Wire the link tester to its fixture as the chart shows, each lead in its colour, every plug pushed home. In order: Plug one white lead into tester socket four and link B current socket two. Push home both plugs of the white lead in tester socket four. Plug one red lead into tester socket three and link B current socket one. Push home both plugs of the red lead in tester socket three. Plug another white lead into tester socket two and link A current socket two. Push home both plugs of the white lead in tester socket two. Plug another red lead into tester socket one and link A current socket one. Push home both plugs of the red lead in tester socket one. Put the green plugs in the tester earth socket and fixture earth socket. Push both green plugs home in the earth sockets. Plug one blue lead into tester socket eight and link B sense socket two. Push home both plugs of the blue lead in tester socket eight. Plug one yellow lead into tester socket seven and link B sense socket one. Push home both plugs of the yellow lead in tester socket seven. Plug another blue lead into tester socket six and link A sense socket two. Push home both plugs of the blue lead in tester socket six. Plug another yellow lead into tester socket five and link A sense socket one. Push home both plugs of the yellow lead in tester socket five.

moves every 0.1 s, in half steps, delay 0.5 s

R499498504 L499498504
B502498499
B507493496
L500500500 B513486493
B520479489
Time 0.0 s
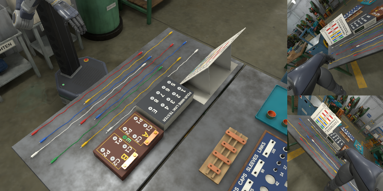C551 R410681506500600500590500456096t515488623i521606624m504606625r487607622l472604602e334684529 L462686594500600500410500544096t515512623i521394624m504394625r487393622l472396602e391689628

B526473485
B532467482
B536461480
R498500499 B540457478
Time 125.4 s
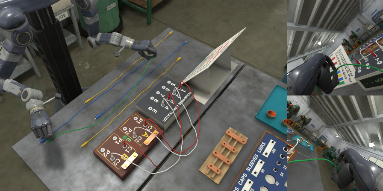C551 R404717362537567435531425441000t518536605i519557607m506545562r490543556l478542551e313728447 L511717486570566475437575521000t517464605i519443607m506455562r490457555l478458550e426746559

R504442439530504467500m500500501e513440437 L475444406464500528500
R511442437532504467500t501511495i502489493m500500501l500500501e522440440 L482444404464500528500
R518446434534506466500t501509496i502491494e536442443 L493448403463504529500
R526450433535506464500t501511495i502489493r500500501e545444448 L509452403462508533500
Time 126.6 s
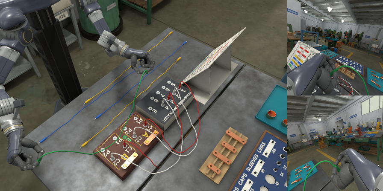C551 R418683320581552471478481404000t518536606i519557607m506545562r490543556l478542551e335695411 L506683420528554421404519479000t517463605i519443607m506455562r490457555l478458550e456715510

R591538562499504502500t502516491i503484488e551522512 L531530485
R584546574499504502500t502512494i503487491m500500499r500501499l500500499e539532517 L518538494
R576552580t501507497i502491494e535536518 L510544501t503485492i504516489
R573554584499504502500i502492494e536538520 L507546504501500498500t503489495i503512492
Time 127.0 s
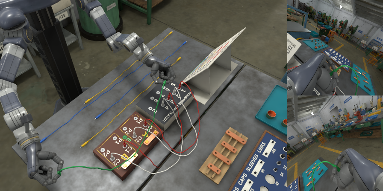C551 R440683314587544478475500403000t518536605i519556607m506545562r490543556l478542551e354688408 L524683403508545411400500491000t517463605i519443607m506455562r490457555l478458550e462702506

R568554585t501507497l501500500 L503546505t502494498i502508495m500500499r500499499
R566554586500504500500m500500501r500499500 L498544508
R562556587500504500500 L493546511502500501500
R557558588e538528527 L488546513m500500501r500501500
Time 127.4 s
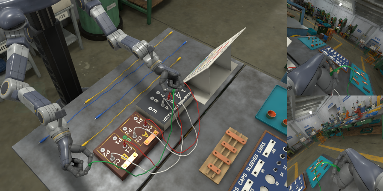C551 R462694329586545475472500404000t518536606i519556607m506545562r490544555l478542550e363695411 L530692399507544410400500492000t517464605i519443607m506455562r490457555l478458550e463701505

R550558590501504502500 L481550518
R542560592 L472554526
R526562596500504500500 L458556541502502501500
R508562593499504502500e504542532 L443558551
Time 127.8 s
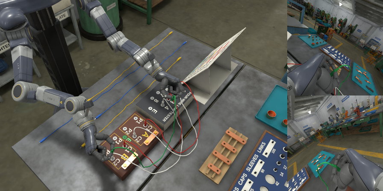C551 R476707347585545473469500405000t518536606i520557607m506545562r490543555l478542550e371704417 L530702400507545411400500492000t518464606i519443607m506455561r490456555l478458550e461707507

R490564582e489542526 L433564557502500499500t501492496i501509494
R478566567500502500500t502509496i501490493e481542526 L434568555t501490495i501511493
R476566543t501508497i500490494 L449566542t501488494i502512492
R483562526t501507498i499491495 L468562527t501486492i503514490
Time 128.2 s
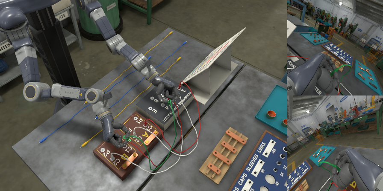C551 R485719364584546471467500406000t518536606i520557607m506545563r490543555l478542550e376712424 L525713404507545411400500492000t518464606i520443607m506455563r490457555l478458550e457718514

R489550511t501507497 L482552514t501487493i503513491
R491534504i502492495 L492536508t501491496i502509494m500500499r500499500
R496516501 L497518503t500494497i501508495
L498504501500502500500
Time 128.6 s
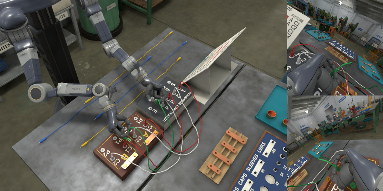C551 R482733381583547469465499406000t518536606i522556607m506545563r490543555l478542550e372721430 L511727415507547412400500492000t518464606i519443607m506455563r490457555l478458550e447733526

hold
hold
hold
hold
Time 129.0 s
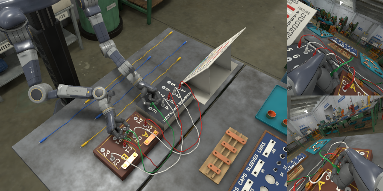C551 R480743383583547469465500406001t518535606i519557607m506545563r490543555l478542550e370725433 L508737418507547412400500492000t518464606i519443607m506455562r490457555l478458550e444736529

R498498501
R496498501
hold
hold
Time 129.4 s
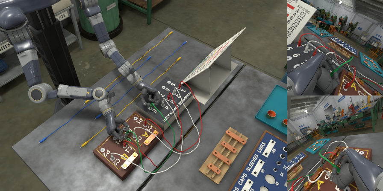C551 R480743383583547469465500406001t518535606i519557607m506545563r490543555l478542550e370725433 L508737418506547412400500493001t518465606i519443607m506455562r490456555l478458550e444736529

hold
R499502502495498503500 L498502501501500496500
R499506502488496505500 L496506501502502494500
R499504502 L496506501499502496500
hold
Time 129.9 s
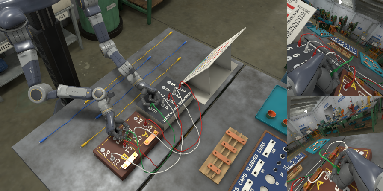C551 R480743383583547469465500406001t518535606i519557607m506545563r490543555l478542550e370725433 L508737418506547412400500493001t518465606i519443607m506455562r490456555l478458550e444736529

R499498504
hold
hold
hold
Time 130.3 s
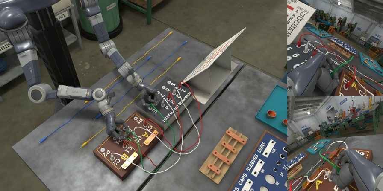C551 R480744383582547468467494406001t518535606i519557607m506545563r490543555l478542550e370725433 L508738418507547412400503494001t518465606i519443607m506455562r490456555l478458550e443736529

R498500501 L501498502
R498502499 L501500502
R498502501 L501502504
R498502501 L499502504
R498502501 L499502504
R498502501 L499502504
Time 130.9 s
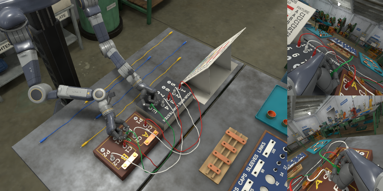C551 R480745383582547468467494406001t518535606i519557607m506545563r490543555l478542550e370725433 L508738418507547412400503494001t518465606i519443607m506455562r490456555l478458550e443736530

R497502503 L499502504502500501500
R495502503498500501500 L499502504
R493502504 L498502506
R493502504498500501500t501510496i501490493 L497502510
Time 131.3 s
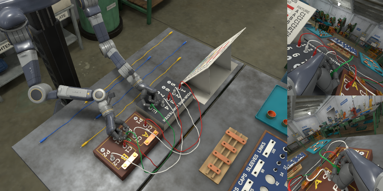C551 R480745383582547468467494406001t518535606i519557607m506545563r490543555l478542550e369726433 L508739418507547412400503494001t518465606i519443607m506455562r490456555l478458550e443737530

R491504504t501512494i502488492e493500496 L497504510502500501500t500491496i502510493m500500501r500501500
R491504504498498501500t501514493i503486491 L497504510504500501500t501489495i503512492
R491504504t502516491i504485489 L499504510t501486494i503513491
R492504506499500504500t501518490i504483488 L499506510503498503500t501484492i503515490
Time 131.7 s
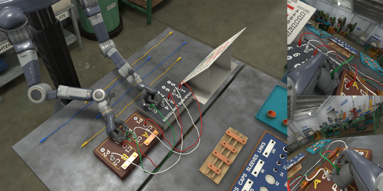C551 R479746383582547468467493406001t518535606i519557607m506545563r490543555l478542550e369726433 L508739419507547412400503494001t518465606i519443607m506455562r490456555l478458550e443737530

R493504504t501518489i504482487 L497506510t501482490i504516488
L497504505502500501500t501482489i504517487
hold
hold
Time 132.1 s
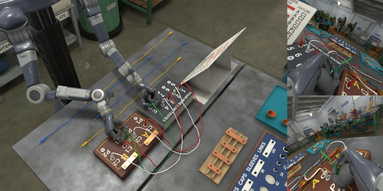C551 R478746383582547467468491406001t520535606i519557607m506545563r490543555l478542550e367726433 L508740420507548413400503494001t518465606i519443607m506455562r490457555l478458550e443737531

R498506506 L498508506
R499510504501500502500 L498510506
R499512504503500505500 L499512504504500501500
R499510504502498507500 L497514503508500502500
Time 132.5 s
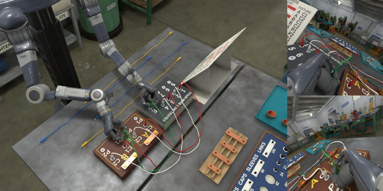C551 R477746383581548467468490406000t520536606i519557607m506545563r490543555l478542550e367727433 L508740421507549413400503494001t518465606i519443607m506455563r490457555l478458550e443737531

R499510504504500507500 L497512503508500502500
R499510504504500507500 L497512503508500502500
hold
hold
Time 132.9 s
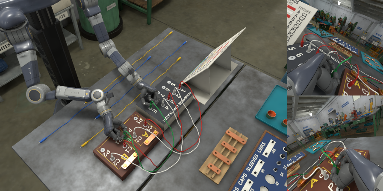C551 R477747383580550467468490406000t521536606i519557607m506545563r490543555l478542550e367726433 L508741421507550414400503494001t519465606i519443607m506455563r490457555l478458550e443737531

Rt498518489
hold
hold
hold
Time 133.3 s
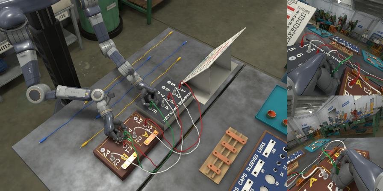C551 R477747383579553468468490406000t521536606i519557607m506545563r490543555l478542550e368726432 L508741421506553415400503494001t519465606i519443607m506455563r490457555l478458550e443737530

hold
R498504506 L498504501
R498498506t498514492i503486490 L498498501t500486492i503514491
R499498504t499505498i501495497 L498496501t500495498i501505498
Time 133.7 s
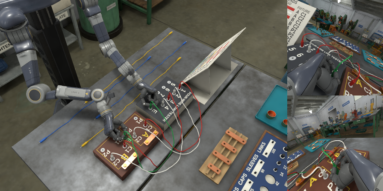C551 R477747383579553468469490406000t521536606i519557607m506545563r490543555l478542550e368726432 L508741421506553415400502494001t519465606i519443607m506455563r490457555l478458550e443737530

Rt500499500i500501500 Lt500501500i500499500
Rt501498500i500502500 Lt500502500i499498500
Rt501496500i500503500 Lt500504500i499497500
hold
Lt500501500
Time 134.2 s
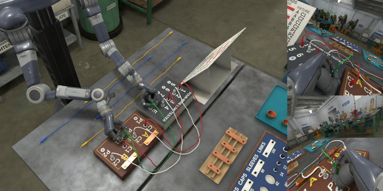C551 R477747383579553468468490406001t520535606i519557607m506545563r490543555l478542550e368726432 L508741421506554416400502494001t519465606i519443607m506455563r490457555l478458550e444737530

Rt498500500i499502500m500499505r500498504l501498502 Li500498500m500501505r500502504l501502503
R499496502m500498507r500499504l501498505 L499496502502500501500t499500500m500502507r500501504l501503504
R504490499508504508500i499502501m500498507r500498507l501497505 L501490498510498501500i500498500m500502507r500502507l500502504
R511482499516506517500t499500500m500500506r500499504l500499505 L500482492520498503500m500500506r500501504
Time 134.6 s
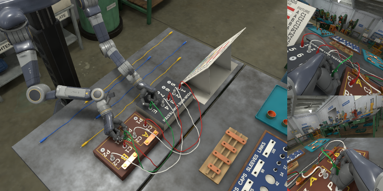C551 R477747384578553469468491406006t521532606i519560607m506545563r490543555l478542550e368726432 L507741421506554416400502494006t519469606i518440607m506455563r490457555l478458550e443737530

R515478500519506522500t499500500m500500505 L499480487526498505500m500500505l500500502
R515480504520506520500m500500502r500500502l500500503 L495480488526498505500r500500502
R515486521513504512500m500500502e537472493 L477486494516500502500l501500502
R513496537r500500502e524486502 L461496498r500500502
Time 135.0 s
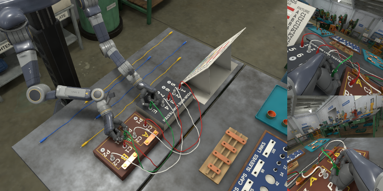C551 R477747384578554469468491406006t519532606i518562607m506544568r490542559l479540554e369725432 L508741421506555417400502494006t518469606i518438607m506457568r490459559l479460554e444736529

R507504529r500500502l500500501 L471506500r500500502l500500502
R501514511 L489512501500500500500
R499520502 L499520502l500500502
R500520500 L501520502m500499500
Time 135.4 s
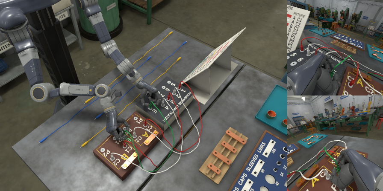C551 R480743384568569474464500407006t518532606i518563608m506543573r490541563l479539558e378718429 L507737418506569427400500492007t518469606i518437607m506457574r490460563l478460556e447730522

R498524499 L501522502
R498528499 L503528503i499500501
R499532498 L506530502m499500502
R499534496i499501500m499501502 L506532502
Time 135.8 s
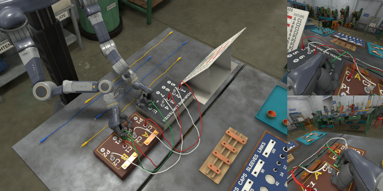C551 R482745388567569474464500407006t518532606i518563608m506543574r490541565l478539559e379718431 L502739418505570428400500493007t518469606i518437607m506457574r490460565l478460558e446731522

R499534496 L506534502
R499530498 L506530502
Ri498502501 Li498498501m500499503
R499530496m500501503
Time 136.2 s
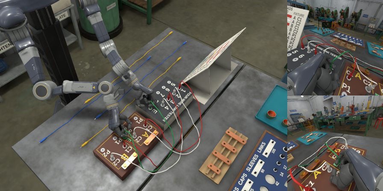C551 R481746388568569473465499407006t518532606i519562607m507543573r490541565l478539559e379719431 L502740418506569428400502493006t518469606i519438607m507456573r490460566l478460559e446732523

Li498497502
Ri498503502m500501504 Lm500499504
R499526496t499495501i496507502 L506526502t500504500i497492502
R499506498t499494501i496509501 L503506503t499505500i496490501
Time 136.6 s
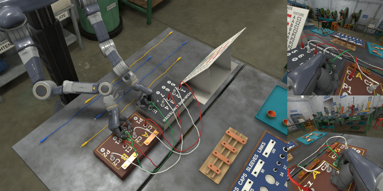C551 R481747388568569473465498406006t518532606i519561607m506543573r490541565l478539559e379719431 L503741418507569427400502493006t518469606i519439607m506457573r490460566l478460559e446732523

R499486496i495509501m500501504 L506486502i496489501m500498504e511494497
R495480486t500498499i496508500m500500503 L516480502i497490501m500499502
R492478483501500498500i497505500 L517476505
R480480489i499499499m500500501 L514482516i500503499
R469488492i501496500e473504491 L513490528i501505499m500500498
R454488502m500500498e461512492 L510488546i501505499m500501498
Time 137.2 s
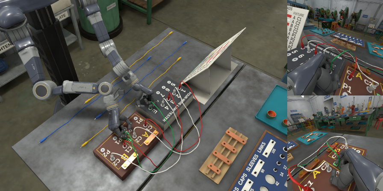C551 R481747388567570474465499406013t517527607i517566608m506544575r490541565l478539559e379719431 L503741418506570428400501493013t517473606i517434608m506456575r490460566l478460559e446731523

R442482509e451520497 L509482558
R436468508m500500498e449518497 L512468563m500501499
R439458504499498502500t500503500i500496499 L514456562t500498500i500504500
R454464508498494508500t500501500m500500499 L516460564505502497500i500501500
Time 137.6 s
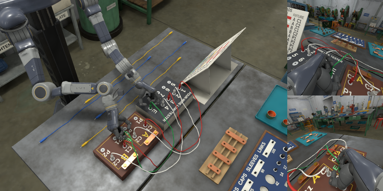C551 R477743385567569474464500407016t517526606i517570608m506544577r490541565l478539559e375719429 L507737421505570428400500493016t517474606i517430608m506456576r490460566l478460559e448731524

R468474512496488515500t500508497i501491496m500500497r500500498l501501498 L517472569511506497500t501496498i501505498m500500499r500500499l500500499
R474482518492482521500t500501500i500498500m500499500r500500501l501500500 L524482579518510494500t501498500i500501500m500499500r500500501l500501500
R475486522492478523500t501506498i501494498m500500498r500500499l500500499 L532488589522512494500t501497499i501505499m500500499r500500499
R477490525491478525500t500498502i499503502m500500501r500500501l500500501 L535492594523514492500t500500501i500500501m500500501r500500501
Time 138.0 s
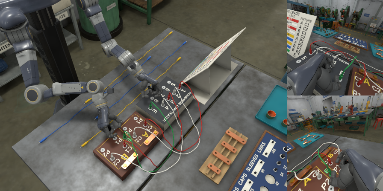C551 R464737386567570474465499406014t517527606i517568608m506544575r490541565l478539559e364723428 L510730434505569428400500493014t517473606i517433608m506457575r490460566l478460559e448735530

R478492527493478525500l500500501e484484483 L537496595523514492500t500498499i500504499m500500499r500500499l501500499
R480496530493478525500m500500502 L539500593525514492500t500501501i500498501m500500501r500500501l501500500
R482498530491478525500 L541502594525514492500
R482502530492478523500 L542502592525514492500i500498501m500500501
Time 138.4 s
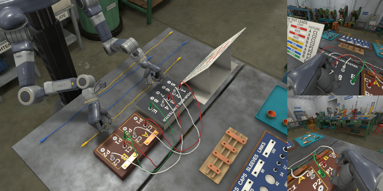C551 R458733389561576478475492403007t517531605i518562606m506543573r490540565l479539559e359722427 L514726449504576435400504498009t518470606i518436607m506456574r490460566l478461559e450736535

R483502531494478523500 L540502591525514492500
R483504531493480525500 L542504592525514492500e522494533
R485506531491478525500 L542504592523512492500e522492535
R487510532491478525500 L542506592523512492500
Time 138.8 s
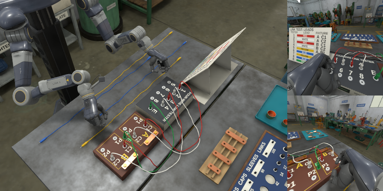C551 R453732396547587483497482402009t517530607i518564608m506543574r490541566l479539560e356720424 L524726473503587452401510511008t518470606i518436608m506457574r490460566l479461559e453736542

R485512531493478525500 L542508590525514490500
R486514529493478525500e500482485 L540512589525514492500
R486516527493478525500 L540512589525514492500
R486518527494478523500 L540514589525514492500
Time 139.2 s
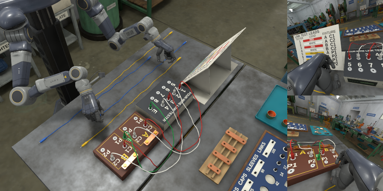C551 R449733401535592484514478403009t517530607i518564608m506543574r490541566l479539560e354718422 L532727491504594466403512522009t518470606i518436608m506457575r490460566l479461559e458735549

R489520526492478523500 L540518589523512490500
R487522524491480525500 L540520589523512490500
R487524524493480525500 L538522589525514492500
R490524520493478525500 L539526587525514492500
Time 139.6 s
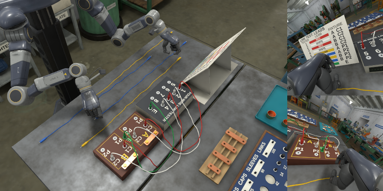C551 R446737408520597483534477409009t517530607i518564608m506543574r490541566l479539560e353714419 L542730511507598483407513534009t518470606i518436608m506457575r490460566l479461559e461734555

R490526520493478525500 L537532585523514490500
R489528518492478523500e508484492 L537536585523514490500
R489528518492478523500 L535538584525512490500
R490528516493478525500 L534542582525512490500
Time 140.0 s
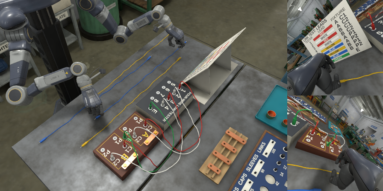C551 R443741413505598479552480417009t517530607i518564608m506543574r490541566l479539560e354712418 L551734532513599500412511546009t518470606i518436608m506457575r490460566l479461559e464732562

R491530516494478523500 L533546577523514492500
R493528512494482521500 L529546570520512493500
R493524511495484517500 L523544560516508494500
R493522511496488514500 L517534544510506494500
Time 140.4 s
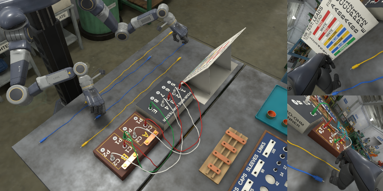C551 R441747417491596473569487429009t517530607i518564608m506543574r490541566l479539560e356709416 L560742551520597517418507557009t518470606i518436608m506457575r490460566l479461559e464731568

R492520508496492507500 L511522530505502497500
R495512505499496504500 L504510516502500499500
L499502504
R498500499500500500500
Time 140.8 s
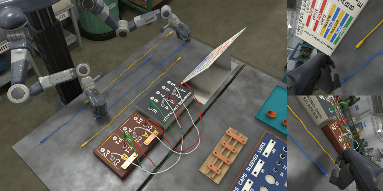C551 R439754420479592466580497440009t517530607i518564608m506543574r490541566l479539560e358708416 L568752568527591530424501565009t518470606i518436608m506457575r490460566l479461559e464730572

hold
hold
hold
hold
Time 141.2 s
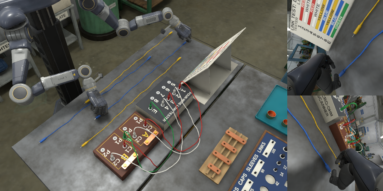C551 R438757421475590463583500445009t517530607i518564608m506543574r490541566l479539560e359708416 L570757574529590533425500566009t518470606i518436608m506457575r490460566l479461559e464730573

R496500499 L497496497
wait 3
R499510502500498500500 L498510501
R501522504e502502501 L498524501
R501532504501498498500 L496534499
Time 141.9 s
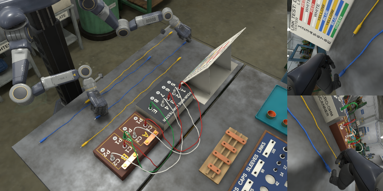C551 R438757421476590463583500445009t517530607i518564608m506543574r490541566l479539560e359708416 L570757574529590533425500566009t518470606i518436608m506457575r490460566l479461559e464730573

R501534504501496498500 L496536499
R499528502 L496530499
R498518499 L498518499
L498508501
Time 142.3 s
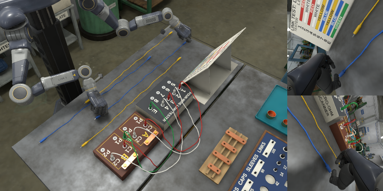C551 R438760421476590463584500445009t517530607i518564608m506543574r490541566l479539560e359709416 L570759574529590533425500566009t518470606i518436608m506457575r490460566l479461559e463731573

hold
R498506501 Lt500501500
Rt500504501i500497501 Lt500496500i500504500
Ri500496501 Lt500495500
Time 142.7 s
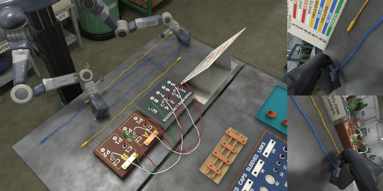C551 R439765422477590463585500447009t517530606i518564607m506543574r490541566l479539560e358711418 L570765573529590533425500566009t518470606i518436608m506457575r490460566l479461559e462732572

Rt501504500 Li500504500
Ri501495501 Li500504501
Rt501502500 Li500504501
Ri500496500 Li500504501
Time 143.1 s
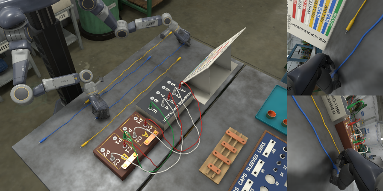C551 R439765422477590462585499447008t517530606i518564607m506543574r490541566l479539560e358711418 L570766573530590533425500566008t518470606i518437607m506457575r490460566l479461559e462732572

Rt500501499i500498499 Lt501496497i501505497m500500498r500500499l500499499
Rt502508495i502491495m500500497r500500498l500500498 Lt502488493i503511493m500500497r500500497l500500498
Rt502515491i503485491r500500497 Lt503482489i504516489m500500497l500500497
Rt503517490i503484491m500500497l501500497 Lm500500497r500500497l501500497
